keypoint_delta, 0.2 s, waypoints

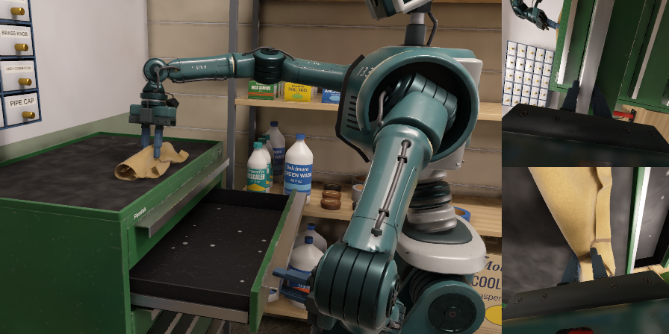R -250 266 1077, -4 99 -17, 98 0 -22, 20. L 72 443 763, -86 0 51, 0 100 0, 24. Base. Camera 1265, 1 26 96, 100 -3 0

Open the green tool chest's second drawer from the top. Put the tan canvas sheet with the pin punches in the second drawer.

R500511500463501509542499491 L498499503501476501500524501
